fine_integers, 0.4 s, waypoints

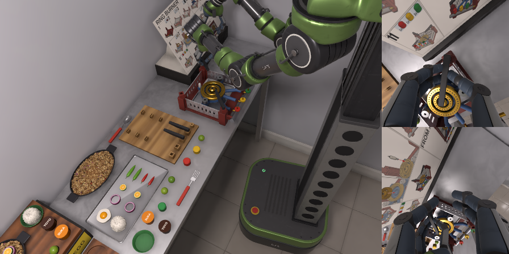R 507 -361 1071, 2 0 -100, -93 -37 -2, 25, tips 0 -21 145, 12 21 146, -12 21 147. L 518 -223 997, 22 -5 -97, -80 -59 -15, 5, tips 0 11 144, 12 -12 146, -12 -12 146. Base. Camera 134 847 2011, 26 -54 -80, -95 -31 -9
50739,-36115,107103,-25961,17515,-217,2510,0,-2143,14514,1151,2062,14615,-1152,2092,14674,51769,-22320,99686,-27277,14002,-3438,549,0,1079,14419,1151,-1191,14577,-1152,-1170,14601,0,0,0

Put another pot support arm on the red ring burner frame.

50710,-36098,107130,-25956,17512,-221,2579,0,-2167,14520,1152,2071,14610,-1152,2153,14666,51746,-22323,98575,-27261,13932,-3338,0,0,-1536,12914,1151,1022,13459,-1152,1136,13377,-7,-6,-3
